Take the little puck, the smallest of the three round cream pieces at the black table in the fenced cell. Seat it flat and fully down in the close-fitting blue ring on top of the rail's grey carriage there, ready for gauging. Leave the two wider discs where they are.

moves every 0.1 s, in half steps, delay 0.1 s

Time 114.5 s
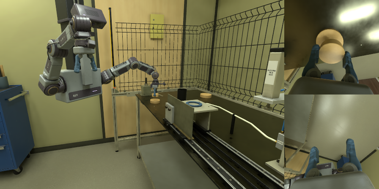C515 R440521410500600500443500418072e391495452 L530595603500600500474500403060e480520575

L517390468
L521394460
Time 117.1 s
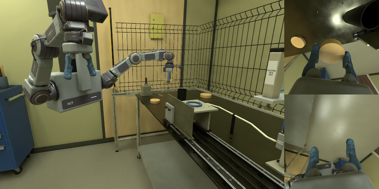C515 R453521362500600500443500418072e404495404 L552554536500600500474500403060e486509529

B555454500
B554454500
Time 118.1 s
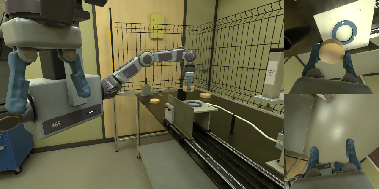C515 R471521296500600500443500418072e422495338 L570554470500600500474500403060e504509462

B520483500
B513489500
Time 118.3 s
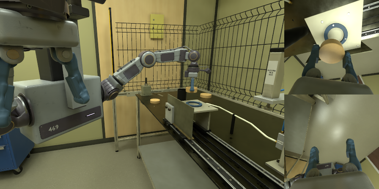C515 R473521288500600500443500418072e424495330 L572554462500600500474500403060e506509455

B507494500
hold
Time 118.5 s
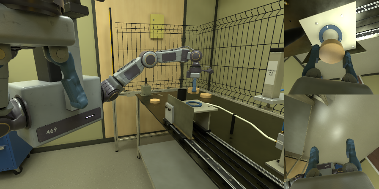C515 R474521284500600500443500418072e425495326 L573554458500600500474500403060e507509451

hold
hold
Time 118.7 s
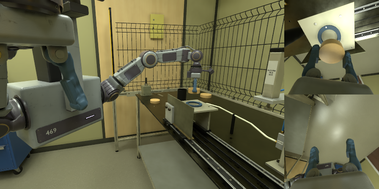C515 R474521284500600500443500418072e425495326 L573554458500600500474500403060e508509450

hold
hold
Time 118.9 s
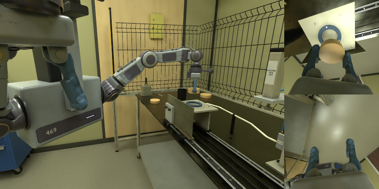C515 R474521284500600500443500418072e425495326 L573554458500600500474500403060e507509450

L504520506
L510542510
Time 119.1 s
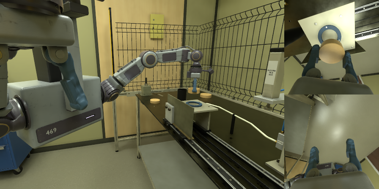C515 R474521284500600500443500418072e425495326 L573554458500600500474500403060e507509450

L512562512
L510566510
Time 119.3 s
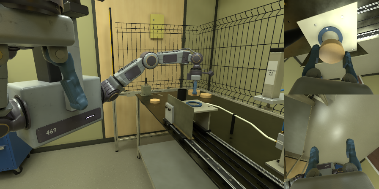C515 R474521284500600500443500418072e425495326 L574559459500600500474500403060e508511450

L506554508
L504536504
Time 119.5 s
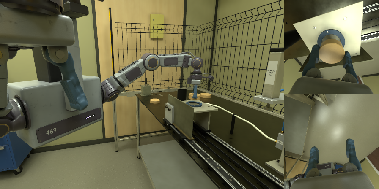C515 R474521284500600500443500418072e425495326 L575565460500600500474500403060e510513450

L502518502
L500508500
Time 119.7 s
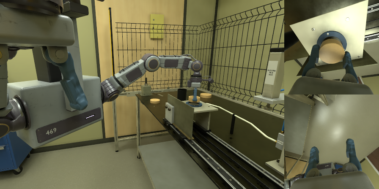C515 R474521284500600500443500418072e425495326 L575568460500600500474500403060e511514450

hold
hold
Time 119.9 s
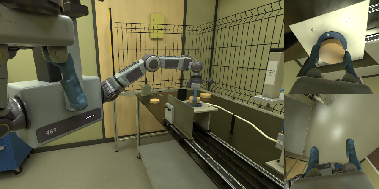C515 R474521284500600500443500418072e425495326 L575568460500600500474500403060e511514449

hold
L500504498
L500510498
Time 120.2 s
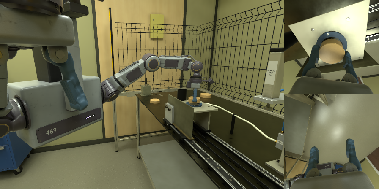C515 R474521284500600500443500418072e425495326 L575568460500600500474500403060e511514449

L500514498
L500512500
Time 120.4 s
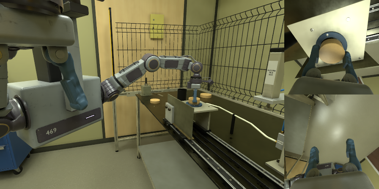C515 R474521284500600500443500418072e425495326 L575569460500600500474500403060e511514449

L500512500
L500512500
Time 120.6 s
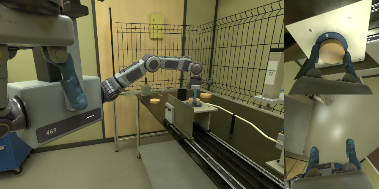C515 R474521284500600500443500418072e425495326 L575571460500600500474500403060e511514449

L500512500
L500510500
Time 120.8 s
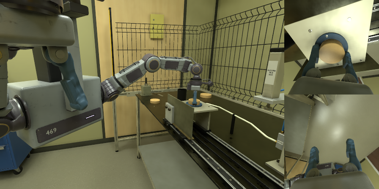C515 R474521284500600500443500418072e425495326 L575572460500600500474500403060e511514448

L500506500
hold
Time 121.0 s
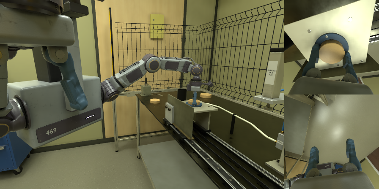C515 R474521284500600500443500418072e425495326 L575573460500600500474500403060e511514448

hold
L500502500500500500512
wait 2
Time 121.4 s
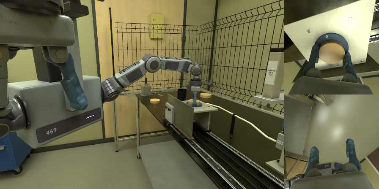C515 R474521284500600500443500418072e425495326 L575573460500600500474500403060e511514448

hold
hold
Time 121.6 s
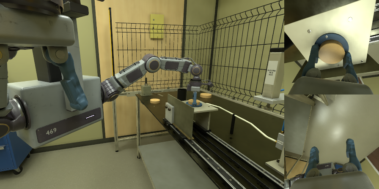C515 R474521284500600500443500418072e425495326 L575573460500600500474500403066e511514448

hold
L500498500
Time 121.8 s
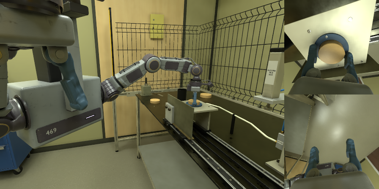C515 R474521284500600500443500418072e425495326 L575573460500600500474500403072e511514448

L500484500
L500464500
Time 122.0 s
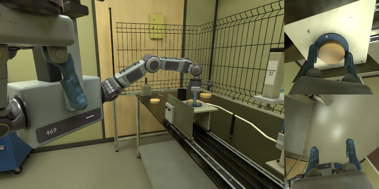C515 R474521284500600500443500418072e425495326 L575573460500600500474500403072e511514448

L498436500
L494416498
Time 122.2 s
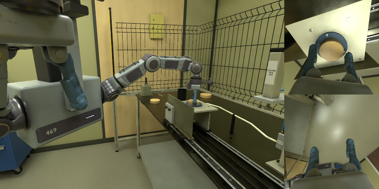C515 R474521284500600500443500418072e425495326 L575569460500600500474500403072e511514449

L482406490
L470408487
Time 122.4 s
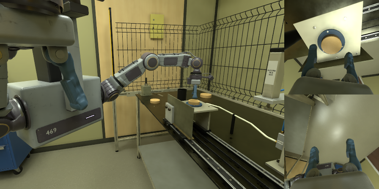C515 R474521284500600500443500418072e425495326 L574561459500600500474500403072e509512450

L464426485
L468448489
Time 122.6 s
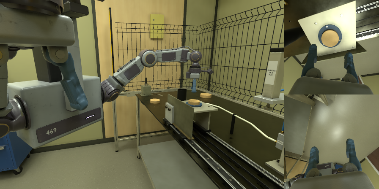C515 R474521284500600500443500418072e425495326 L571553458501600500474500403072e507508450

L480472494
L490488496
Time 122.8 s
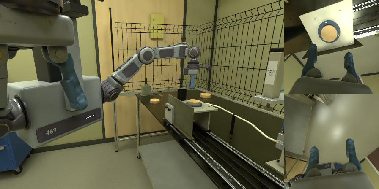C515 R474521284500600500443500418072e425495326 L569548457501600500474500403072e504505449

hold
hold
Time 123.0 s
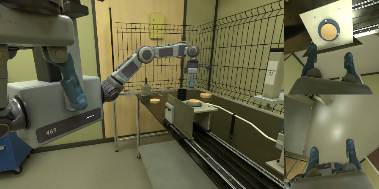C515 R474521284500600500443500418072e425495326 L568548457500600500474500403072e503504449

L500500500
hold
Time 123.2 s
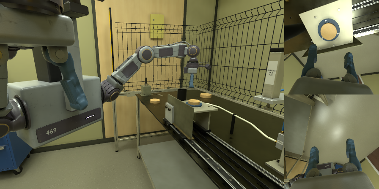C515 R474521284500600500443500418072e425495326 L568548457500600500474500403072e503504449

hold
hold
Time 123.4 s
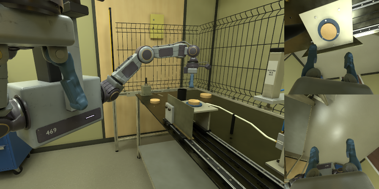C515 R474521284500600500443500418072e425495326 L568548457500600500474500403072e503504449

hold
hold
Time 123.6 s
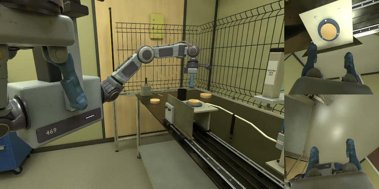C515 R474521284500600500443500418072e425495326 L568548457500600500474500403072e503504449

hold
hold
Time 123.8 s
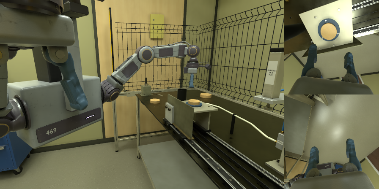C515 R474521284500600500443500418072e425495326 L568548457500600500474500403072e503504449

done
